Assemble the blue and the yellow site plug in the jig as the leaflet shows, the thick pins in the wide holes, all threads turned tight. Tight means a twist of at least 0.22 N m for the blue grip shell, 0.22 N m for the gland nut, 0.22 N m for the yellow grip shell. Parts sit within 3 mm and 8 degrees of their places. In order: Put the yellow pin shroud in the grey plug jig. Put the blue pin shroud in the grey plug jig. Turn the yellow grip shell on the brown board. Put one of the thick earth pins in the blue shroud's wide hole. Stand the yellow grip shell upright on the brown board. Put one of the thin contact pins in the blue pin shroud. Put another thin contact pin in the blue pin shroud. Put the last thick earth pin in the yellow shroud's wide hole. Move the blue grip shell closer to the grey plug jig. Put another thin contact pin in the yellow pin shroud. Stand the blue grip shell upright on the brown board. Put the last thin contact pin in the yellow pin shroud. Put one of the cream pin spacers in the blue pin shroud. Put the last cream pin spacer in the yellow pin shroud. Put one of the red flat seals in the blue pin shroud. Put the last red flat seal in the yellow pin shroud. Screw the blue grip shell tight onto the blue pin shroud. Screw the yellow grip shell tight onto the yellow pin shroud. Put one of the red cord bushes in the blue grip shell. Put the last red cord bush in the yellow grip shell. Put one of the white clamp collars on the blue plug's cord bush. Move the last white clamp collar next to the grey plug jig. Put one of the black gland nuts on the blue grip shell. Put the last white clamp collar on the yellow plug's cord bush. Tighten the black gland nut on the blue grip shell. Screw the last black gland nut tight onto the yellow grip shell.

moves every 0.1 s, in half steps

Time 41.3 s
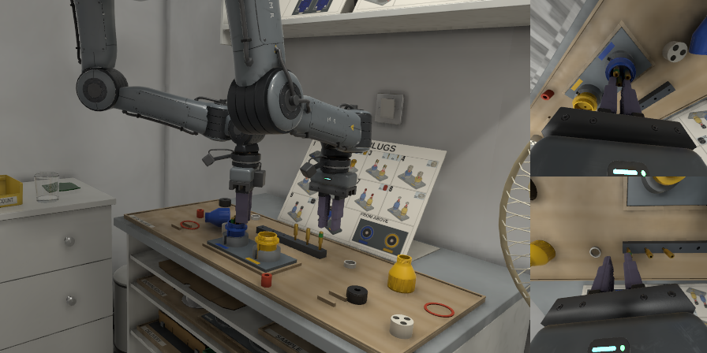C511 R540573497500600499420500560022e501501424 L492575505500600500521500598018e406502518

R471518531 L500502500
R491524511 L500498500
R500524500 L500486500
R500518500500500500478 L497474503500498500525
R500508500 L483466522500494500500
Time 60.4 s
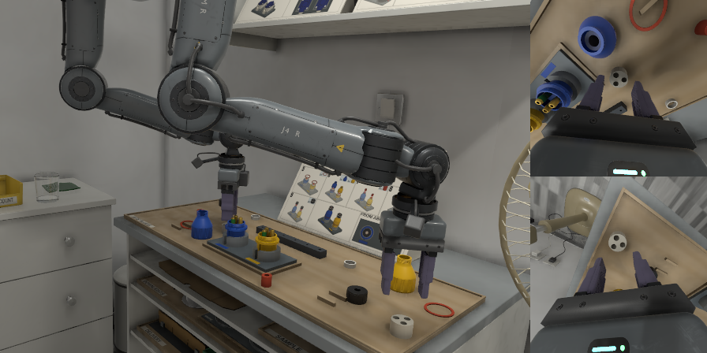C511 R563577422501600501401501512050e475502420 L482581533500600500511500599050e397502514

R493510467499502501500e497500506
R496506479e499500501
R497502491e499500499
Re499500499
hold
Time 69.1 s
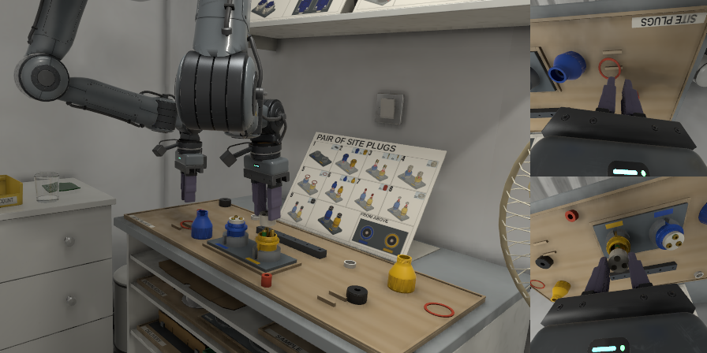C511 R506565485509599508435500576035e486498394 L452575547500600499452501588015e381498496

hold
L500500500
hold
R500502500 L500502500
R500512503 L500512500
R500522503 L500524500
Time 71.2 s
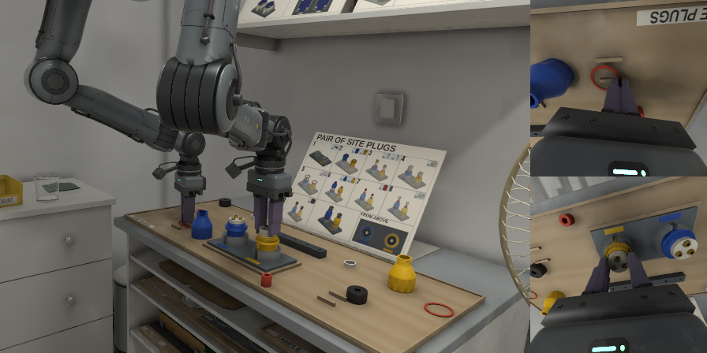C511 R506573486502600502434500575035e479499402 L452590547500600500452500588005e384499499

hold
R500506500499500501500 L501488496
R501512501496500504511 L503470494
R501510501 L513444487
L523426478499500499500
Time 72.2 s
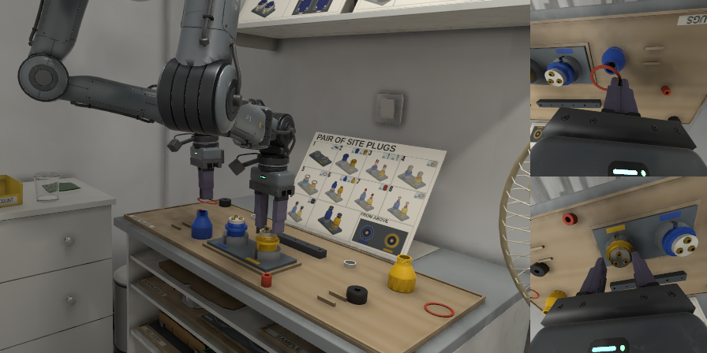C511 R508571485501600500435500576046e479500403 L469569529506600496451507587005e382498498

R563480467500512500500 L569500427492500491500
R580490458501514501500 L567502426492500491500
R585502456500516500500 L562500431494500491500
R587506454499518499500 L544500451496500493500
R590506454499518499500 L529500469
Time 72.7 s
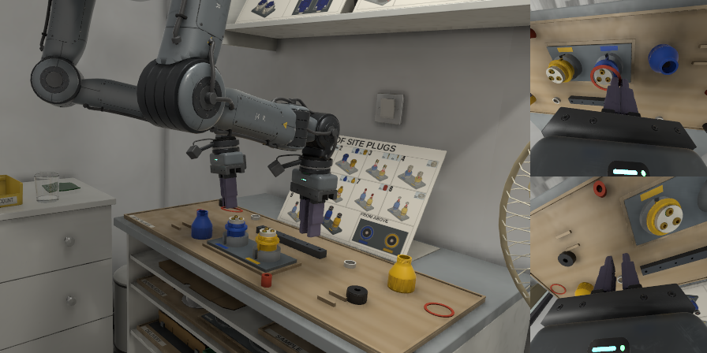C511 R531570473500600500448500585016e473500406 L484569512513599490452515587005e390500497

R587506454500516500500 L513500485
R587506454500516500500 L504500496
R587506454499516499500
R590504454499516499500
R590504454500518500500
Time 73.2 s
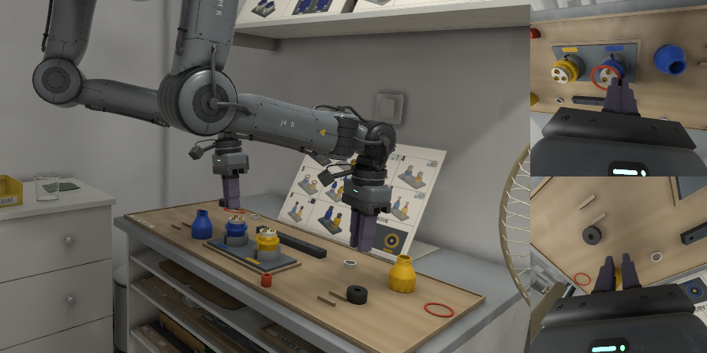C511 R555572461500600500462500592016e476502417 L485569511513599490452515587005e391500497

R587506454500518500500
R587506454499516499500
R587506454499516499500
R584512457499516499500
R578518460499516499500
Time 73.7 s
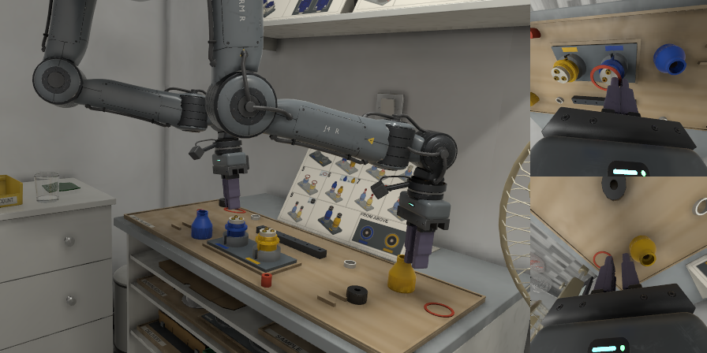C511 R579575449500600500477500597016e492502426 L485569511513599490452515587005e391500497

R557518470501512499500
R534512481501506499500
R514508492
hold
hold
hold
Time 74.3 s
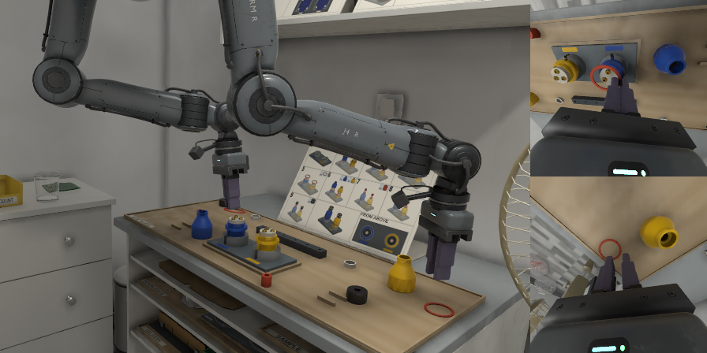C511 R586577445500600500481500598016e499502428 L485569511513599490452515587005e391500497

R499510501 L506506503510498493500
R499522501 L508510506519498485500
R497540503 L503514506517498486500
R499552501 L503514503513498490517
R501548501 L503510500
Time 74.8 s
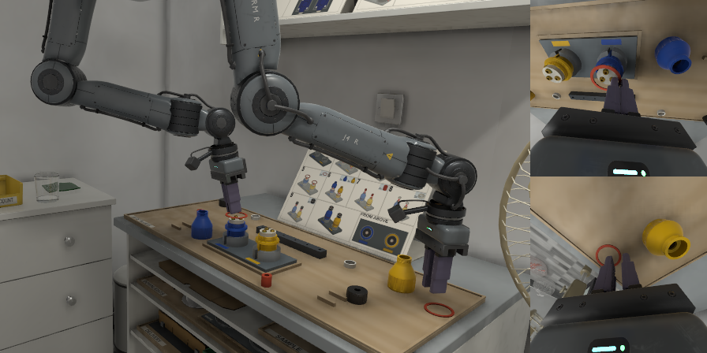C511 R585586446500600500481500598016e501501429 L486572512522597502452509587005e386501507

R503536503
R500526500
R500516500
hold
R500502500
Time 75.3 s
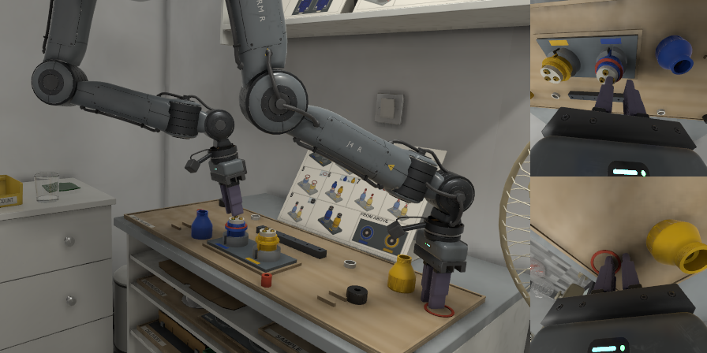C511 R585592446500600500481500598016e504501430 L487572512523597503452509587022e386501507

R499500499500500500484
hold
hold
hold
hold
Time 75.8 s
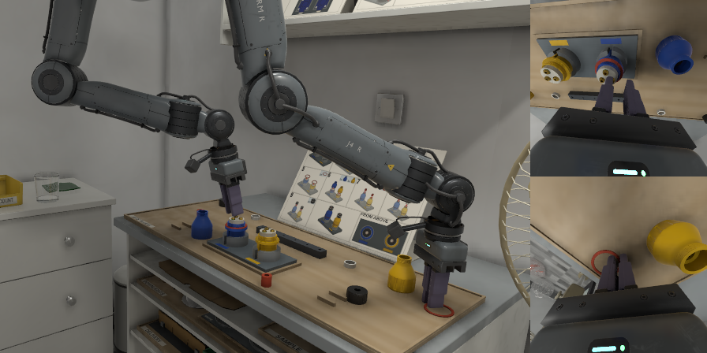C511 R585592446500600500481500598009e504501430 L487572512523597503452509587022e386501507

hold
hold
hold
R499484501 L499488501500496500540
R491466506 L494478506499490501540
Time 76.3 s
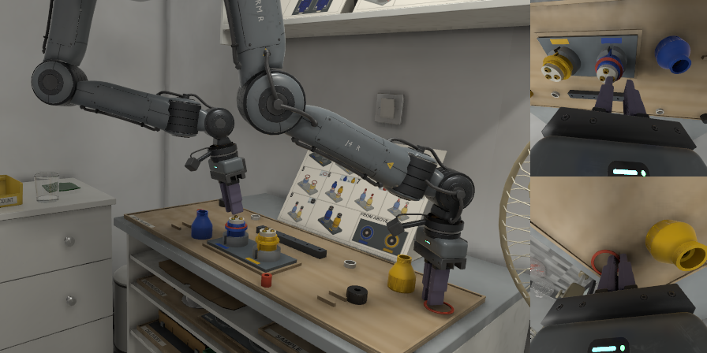C511 R585589446500600500481500598009e503501430 L486570512523597503450509586022e386501507

R467452518500496500500 L480484514497468506540
R442446532499492501500 L464496524497446511540
R423452542499490501500 L456502526496436513540
R417458547500488500500 L456506529494432511537
R412468550500488500500 L454508525491432511500
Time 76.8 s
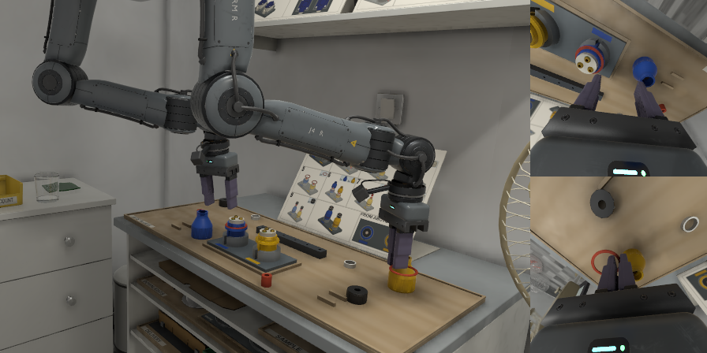C511 R567576456501600500473501596009e486503425 L476570519510599507412505548067e385500510

R409478550500488500500 L454508525490432513500
R408486551501488501500 L457506525490434510500
R409490553500488503500 L462506524490438507500
R408492551499488501500 L470504515491454506500
R409492550500488500500 L483502511496470504500
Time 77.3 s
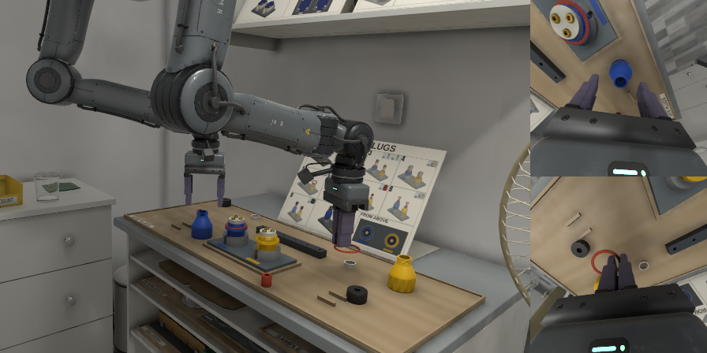C511 R542573470501600499462501592009e475501414 L466571524501600500400501495068e385500503

R408490551501488501500 L491502506499486501500
R406490553501488501500
R408492551500488500500
R410492551500486500500
R413490551501486501500
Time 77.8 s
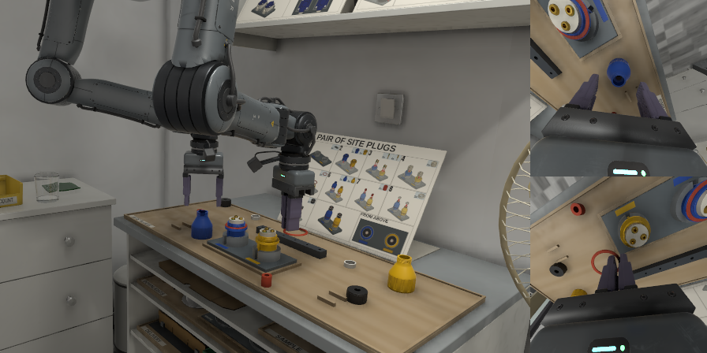C511 R516570484501600499451501587009e478500405 L465571524500600500400500492068e385500502

R417490547501490501500
R436494535501492501500
R460496522500494500500
R480498511
hold
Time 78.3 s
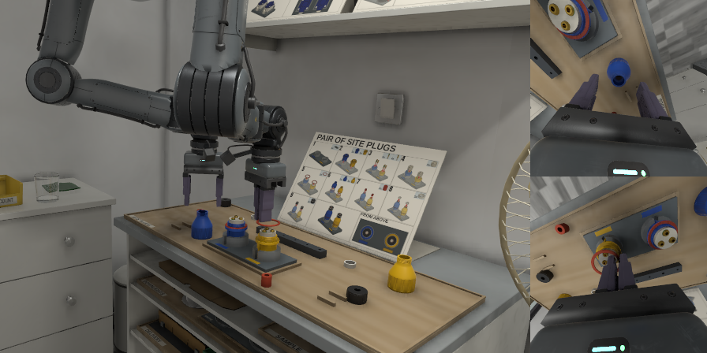C511 R504569491501600500446501584009e483501405 L465571524500600500400500492068e385500502

R500500500500500503500
hold
R500500500500500500500
L500502500
R500506500 L500514500
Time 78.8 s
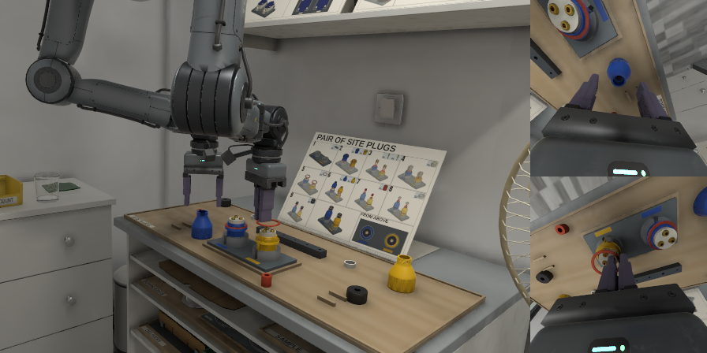C511 R504569491500600500446500584009e482501406 L465572525500600500400500492068e385500502

R500514500 L500530500
R500516500 L500548500
R500514500500500500514 L499562501
L499560501
L500550500
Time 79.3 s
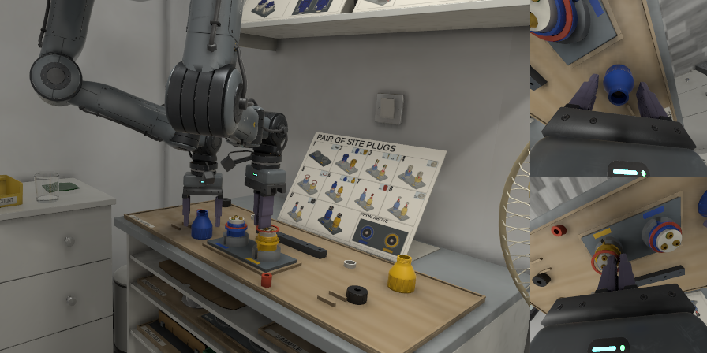C511 R503572491500600500446500584009e481501407 L465586525500600500400500492068e392499490

L500534500
L500522500
hold
L500502500
hold
L500500500500500500460
L500500500500500500460
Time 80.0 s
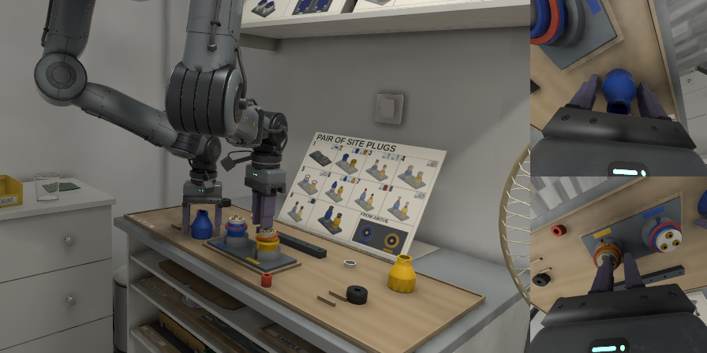C511 R503572491500600500446500584023e481501406 L465590525500600500400500492068e395498488

L500500500500500500460
hold
L500500500500500500460
L500500500500500500490
L500500500500500500490
L500500500500500500490
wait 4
R501500499500484500540
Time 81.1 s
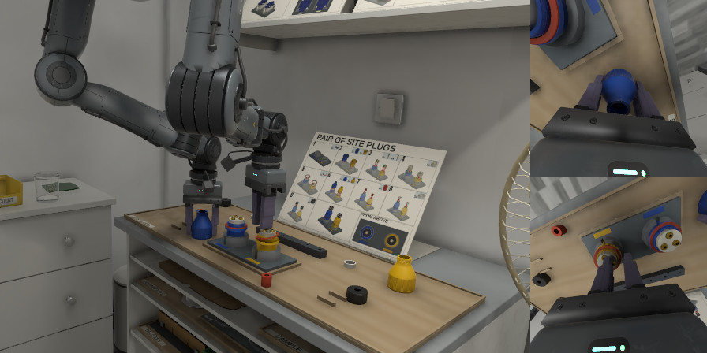C511 R503572491500600500446500584023e481501406 L465590525500600500400500492053e395498488

R503500497500466500540
R503498494500448500540
R503496494500432500540
R504496493500424500538
R504498493500424500500
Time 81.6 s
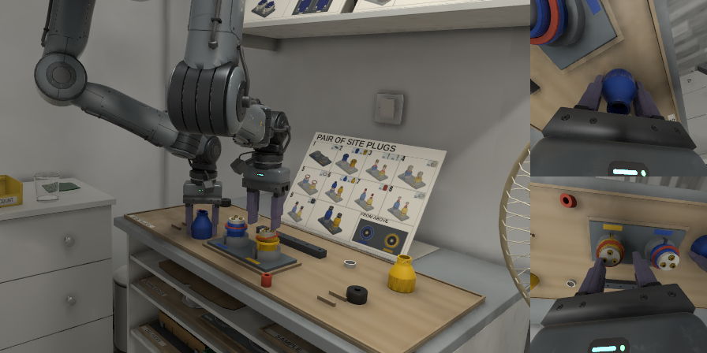C511 R504571489500600500411501545056e482500404 L465590525500600500400500492053e395498488

R504498493500424500500
R504496493501424501500
R504496493501424501500
R504496496500424500500
R506498494500424500500
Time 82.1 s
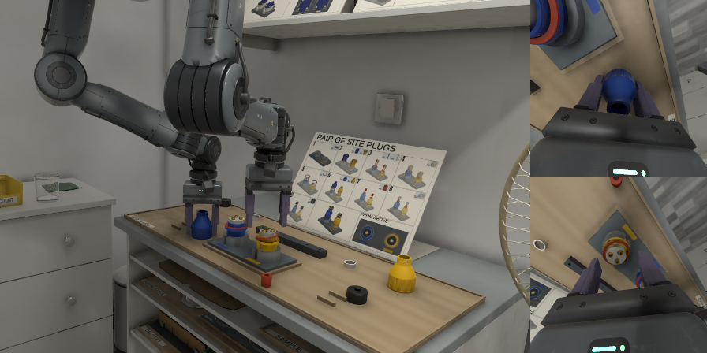C511 R506571487500600500404500473066e482500401 L465590525500600500400500492053e395498488

R504498493500428500500
R503498494500442500500
R503498497500458500500
R501498499500478500500
R500502500
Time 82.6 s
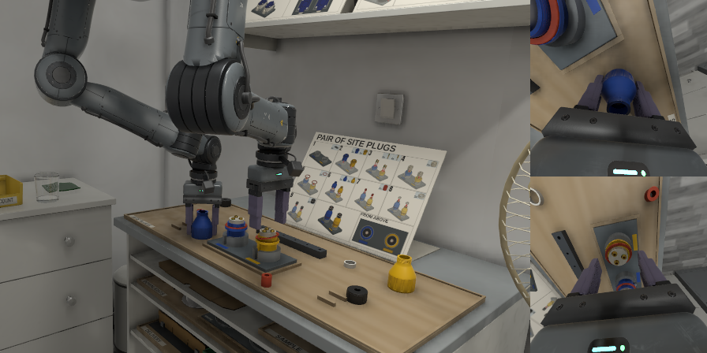C511 R506570486500600500427500432066e483500401 L465590525500600500400500492053e395498488

R500514500
R500526500
R500532500
R500532500500500500485
R501518499
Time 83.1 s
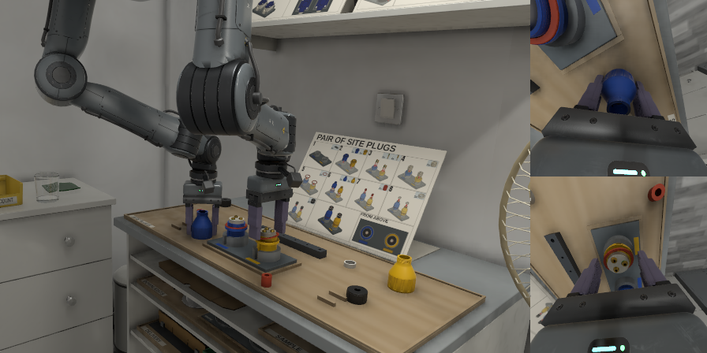C511 R506577486500600500427500432066e486500402 L465590525500600500400500492053e395498488

R500504500
hold
hold
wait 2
R501502499
R503502497
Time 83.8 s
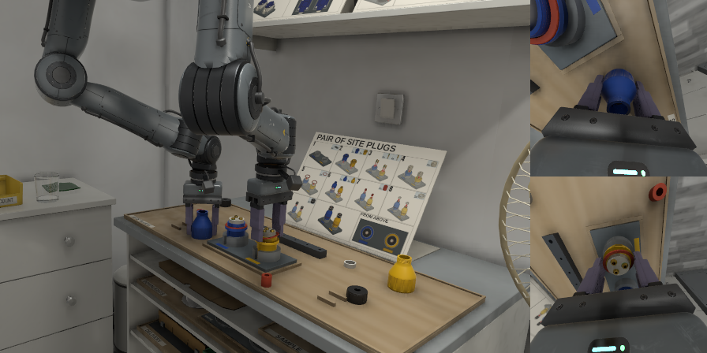C511 R507577486500600500427500432052e487500402 L465590525500600500400500492053e395498488

hold
R501500499500500500513
hold
hold
hold
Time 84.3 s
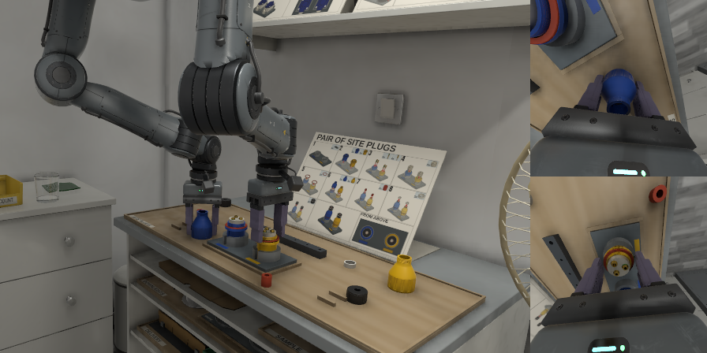C511 R507577486500600500427500432064e486500401 L465590525500600500400500492053e395498488

hold
hold
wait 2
R503484500 L501486499500496500500
R511470497500498500503 L504470496500490500500
R540470486500490500500 L516460487500468500500
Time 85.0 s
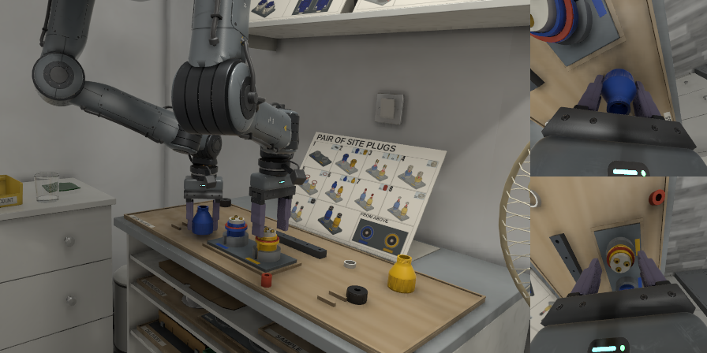C511 R509573485500600500428500431065e485500401 L466586524500600500401500485053e394498488

R572478474500482500500 L529454478500446500500
R594488467500478500500 L540448469500434500500
R598498466500478500500 L540450466499428501500
R599500467500478500500 L540452466499426501500e541508527
R601498469499476499500 L541456468499426501500e532514556
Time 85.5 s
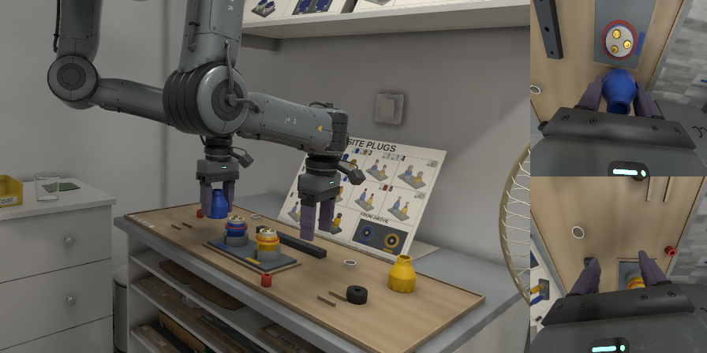C511 R535571476500600501444501417068e480501409 L476572515500600500431500428053e402499489

R598498469499476499500 L539466471500426503500e533514557
R599500467500476500500e535506539 L539476468500426500500e535510550
R601500463500476500500e543504536 L539486468500428500500e532506539
R598500466500478500500 L534492472499432501500e532502522
R598498469499478499500 L530494479500446500500e525498506
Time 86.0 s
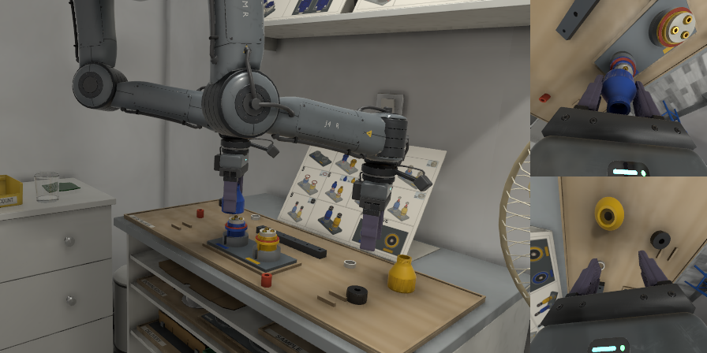C511 R562571468499600501464501407068e492502419 L486567508500600500491500400053e411501501

R592498468499478499500 L520496483500466500500e517500500
R567498477500484500500 L509500492500484500500e506500497
R543500486500490500500 Le500500497
R520500495
hold
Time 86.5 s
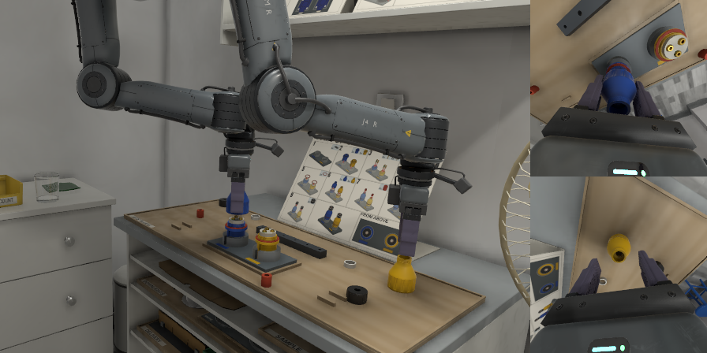C511 R576571463499600500475500403068e505500421 L488567506500600500502500400053e413501501

hold
L499500501
hold
hold
R500516500 L500510500
R500532500 L499522501e489498469
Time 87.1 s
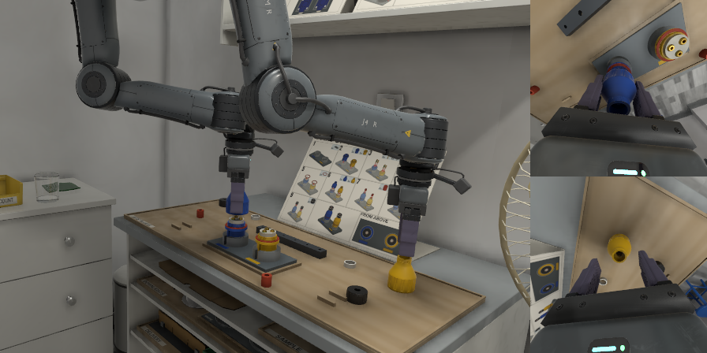C511 R575572464500600500475500403068e506500420 L488568507500600501502501400053e413501499

R500550497 L499526499e486496469
R500562500 L500524500e488496476
R500560500 L500518500e490498484
R500550500 L500512500e492500491
R500534500 L500506500e494500497
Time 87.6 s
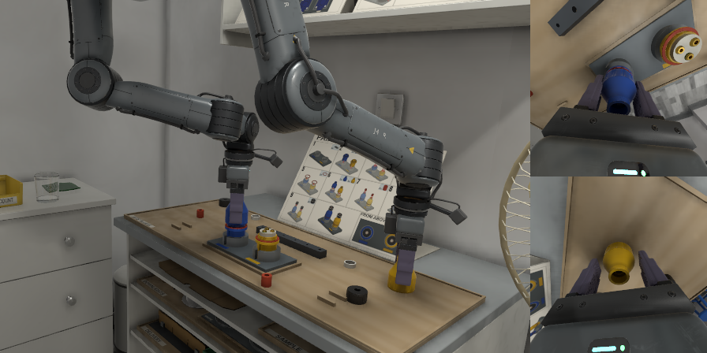C511 R575587463499600500475500403068e512498415 L488574506500600500502500400053e411500494

R500520500 Le496500499
R501510499
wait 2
R500498500500500500460
R500500500500500500460
R500500500500500500460
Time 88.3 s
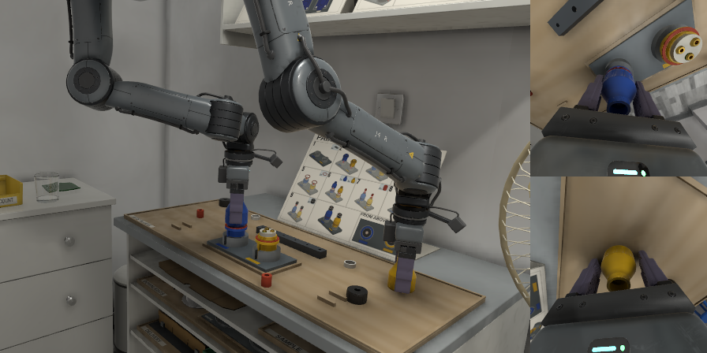C511 R575590463500600500475500403068e514498415 L488574506500600500502500400053e410500495

hold
hold
R500500500500500500460
R500500500500500500490
R500500500500500500490
R500500500500500500490
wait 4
L501502501499548499500
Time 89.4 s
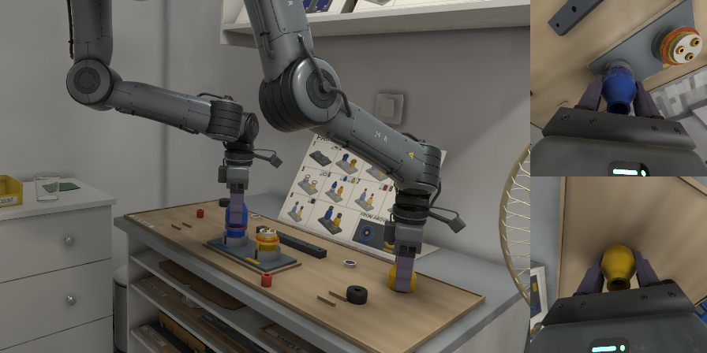C511 R575590463500600500475500403053e514498415 L488574506500600500502500400053e410500495

L501502501500596500500
L501502501500612500500
L501504501500612500500
L500504500499614499500
L500504500500616500500
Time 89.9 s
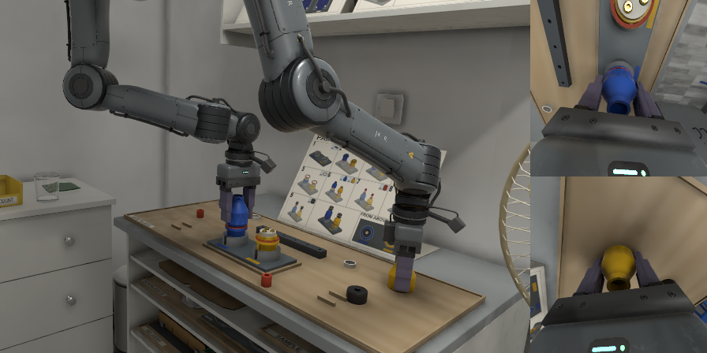C511 R575590463500600500475500403053e514498415 L488574506500600500417500444053e404502505

L500502500500614500500
L500502500500614500500
L500502500501614499500
L500502500500614500500
L500502500500614500500
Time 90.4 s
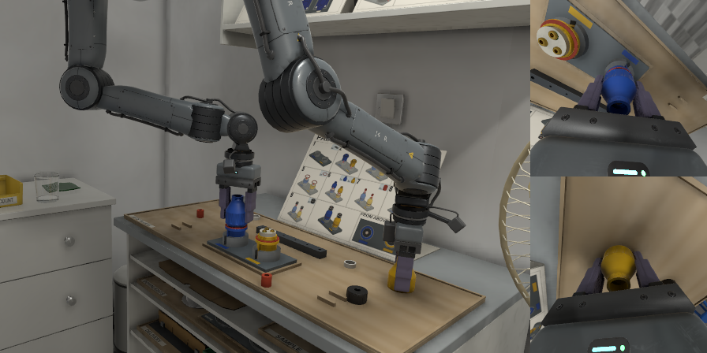C511 R575590463500600500475500403053e514498415 L488574506500600500412500547053e400502511

L500502500500614500500
L500502500501612499500
L500502500501612499500
L500504500500612500500
L501504501500612500500
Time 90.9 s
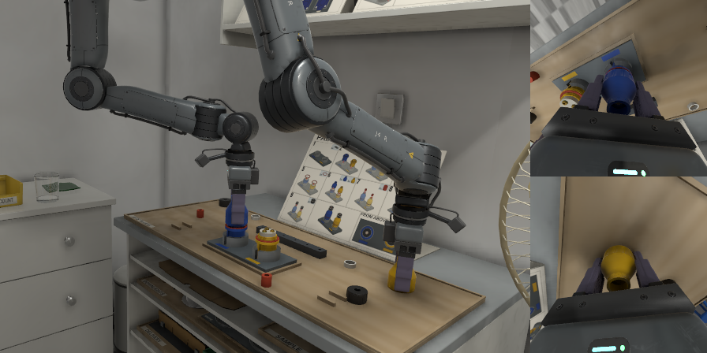C511 R575590463500600500475500403053e514498415 L488574506500600499499501600053e400502515

L499502501501614499500
L499502501501614499500e522500531
L500504503500612500500
L501504501500612500500
L500504500501612499500
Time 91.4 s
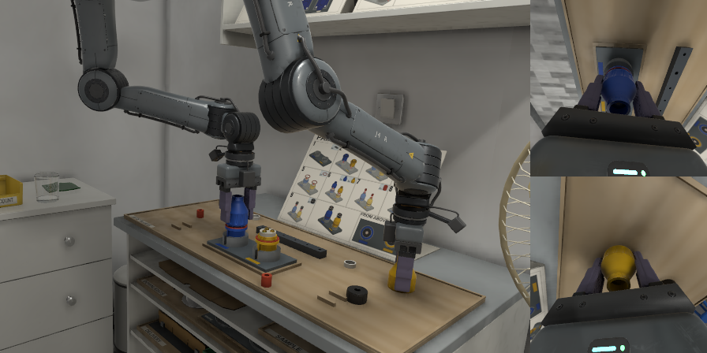C511 R575590463500600500475500403053e513498415 L488574506500600500588501548053e406502522

L500504500501612499500
L501502501500612500500
L501502501500612500500
L501502501500612497500
L501502501500614497500
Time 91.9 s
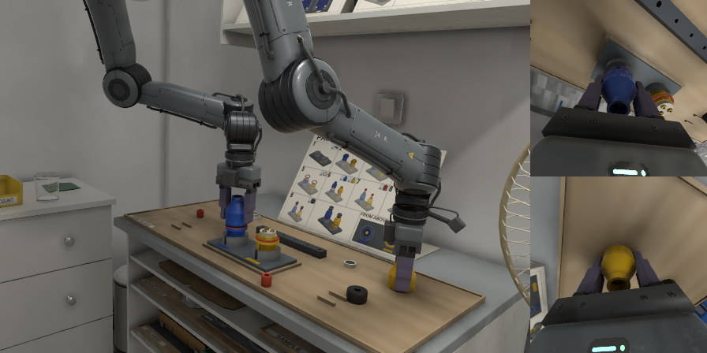C511 R575590463500600500475500403053e513498415 L488574506500600500584500446053e417499535

L501502501500614500500
L500502500500612500500e538472550
L500504500499612499500
L500504500500604500510
L500504500500564500500
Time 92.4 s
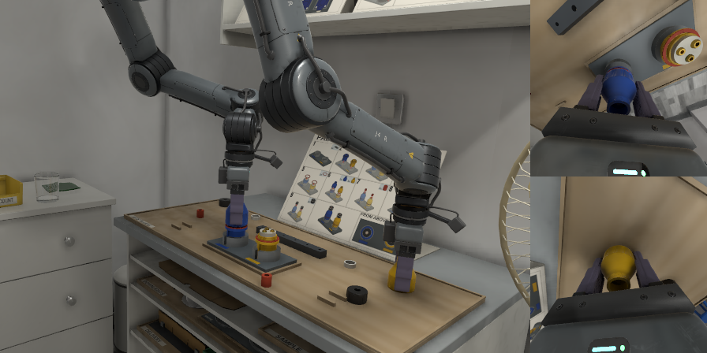C511 R575590463500600500475500403053e514498415 L488574506499600500494500400053e428491549

hold
hold
L503500500500492500500
L501498501500452500500
L500498500499410499500e465526467
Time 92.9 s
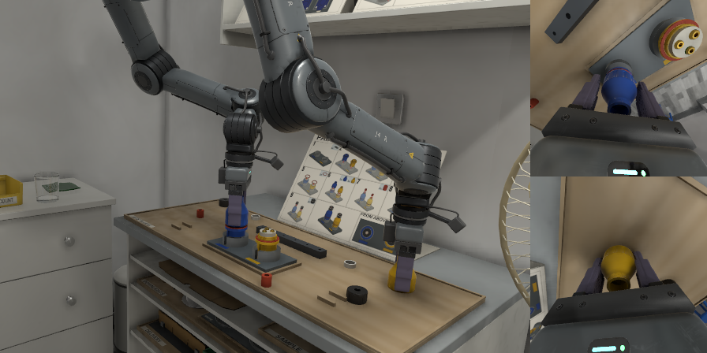C511 R576590463500600500475500403053e513498415 L488575507500600500500500400063e428491549

L499502499500390500500
L499502499500388500500
L503500500501388499500e458526449
L501500499501388499500
L500500497500388500500
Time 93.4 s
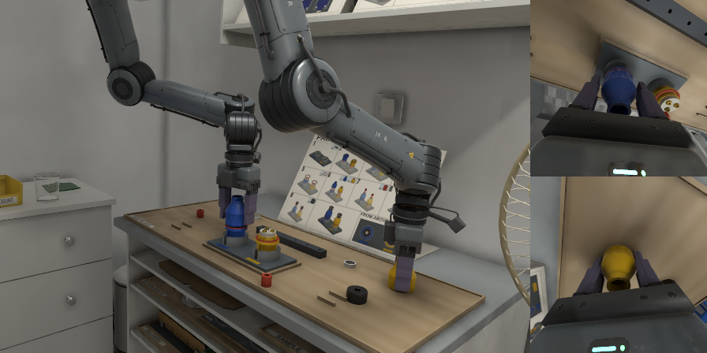C511 R575590463500600500475500403053e513498415 L488575506500600500587500451063e416499535

L500500500500388500500
L500500500500388500500
L500500500500388500500
L501500501500388500500
L501498501501388499500
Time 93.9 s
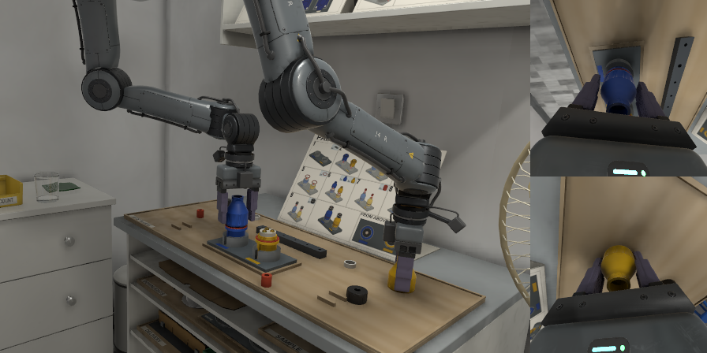C511 R575590463500600500475500403053e514498415 L488575506500600499584501554063e406502522

L500500500501390499500
L500500500500390500500
L500500500500388500500
L500500500500388500500
L499500501500390500500
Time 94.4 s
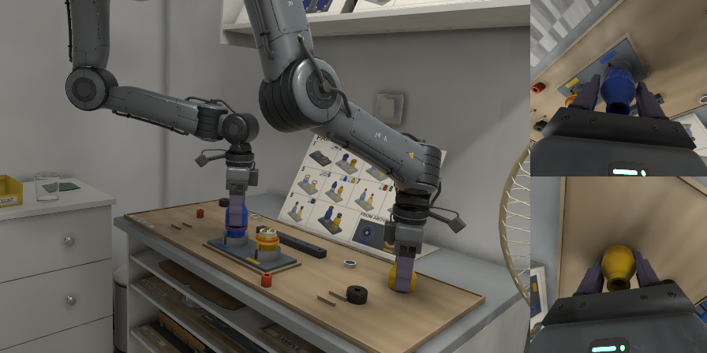C511 R576590463500600500475500403053e514498415 L488575506500600499492501600063e400502515

L501500501501388501500
L500500500501388501500
L500500500501390499500
L500500500501390499500
L500500500500388500500
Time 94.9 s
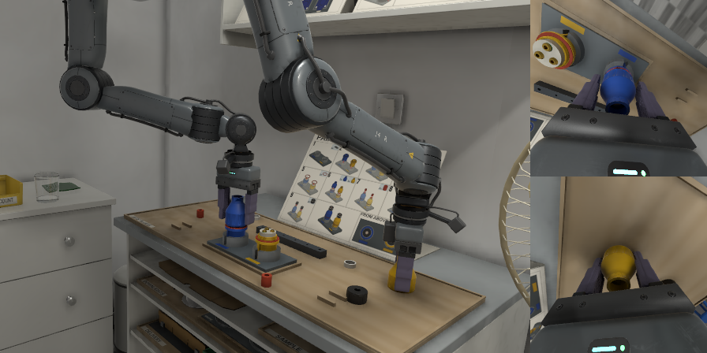C511 R575590463500600500475500403053e514498415 L488575506500600500409500541063e400502511

L500500500500388500500
L500500500500388500500
L500500500501388501500
L500500500501388501500
L501500501500390500500
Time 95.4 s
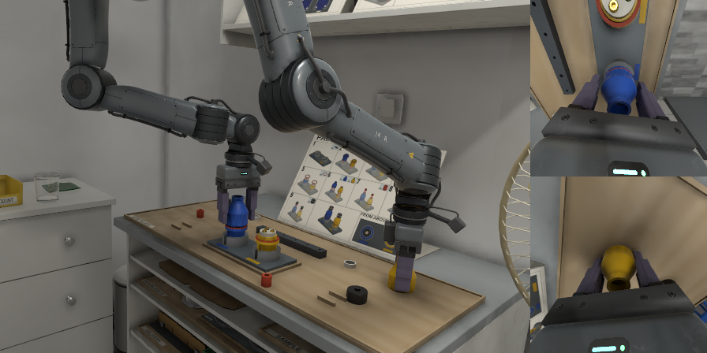C511 R576590463500600500475500403053e513498415 L488575506500600500421500438063e404502504

L500500500500390500500e522496468
L500500500501388501500
L500500500501396501460e527492462
L500500497501436501460
L500500500501480501460
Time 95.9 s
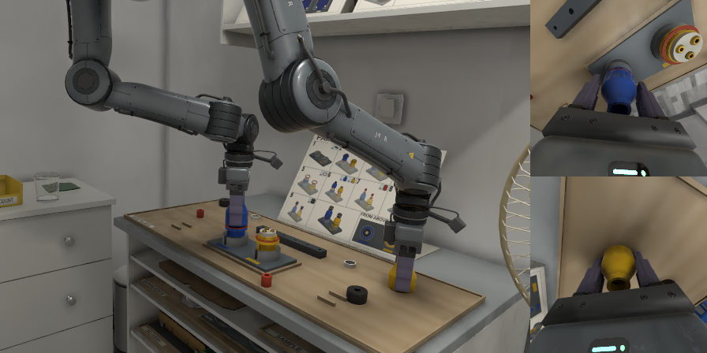C511 R576590463500600500475500403053e513498415 L488575506500600500501500400063e410500494

L500500503
L500500500500502500460
L499500501500500500490
L500500500500500500490
L500500500500500500490
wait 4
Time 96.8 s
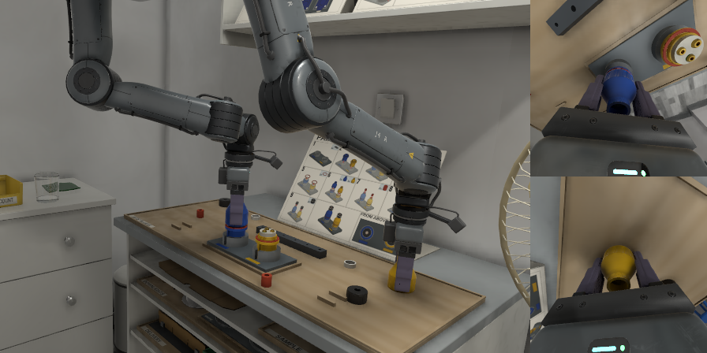C511 R576590463500600500475500403053e513498415 L488575506500600500502500400052e410500494

L501500501500548500500
L501500501500596500500
L501500501499612499500e464508549
L500500500501614499500
L500500500501614499500
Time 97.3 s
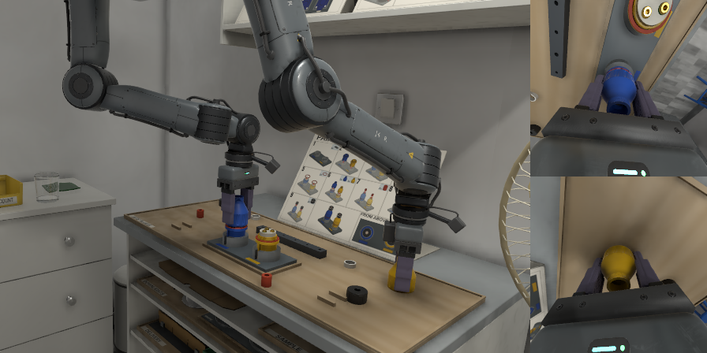C511 R575590463500600500475500403053e514498415 L488575506500600500431500428052e404502504

L501500501500614500500
L501500501500614500500
L500500500500612500500
L500500500500612500500
L500500500500612500500
